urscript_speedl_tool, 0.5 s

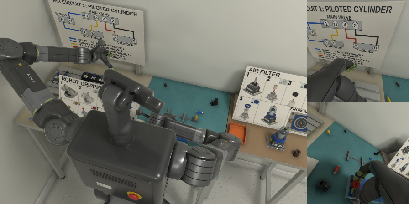R 57 1074 714, -1 100 1, 54 0 84, 18, tips 14 29 125, 24 61 126, 7 62 125, -10 42 56, -22 41 51. L -212 888 996, 57 81 13, 22 0 -98, 96, tips 15 12 123, 21 -106 124, 4 -106 125, -13 -107 122, -28 -104 102. Base. Camera 1159, 0 77 64, 100 0 0

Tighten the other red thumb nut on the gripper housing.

speedl(in_tool([0.000, -0.001, 0.000, 0.00, 0.00, 0.00]), a=5) # right
rq_move(171) # right
set_thumb([-0.003, -0.038, 0.007]) # right
set_index([0.003, 0.033, 0.005]) # right
set_middle([0.001, 0.024, 0.005]) # right
set_ring([0.000, -0.005, 0.005]) # right
set_little([-0.001, 0.000, 0.004]) # right
speedl(in_tool([0.000, 0.000, 0.000, 0.00, 0.00, 0.00]), a=5) # left
rq_move(0) # left
set_thumb([0.000, 0.000, 0.000]) # left
set_index([0.000, 0.000, 0.000]) # left
set_middle([0.000, 0.000, 0.000]) # left
set_ring([0.000, 0.000, 0.000]) # left
set_little([0.000, 0.000, 0.000]) # left
set_base([0.000, 0.000, 0.000])
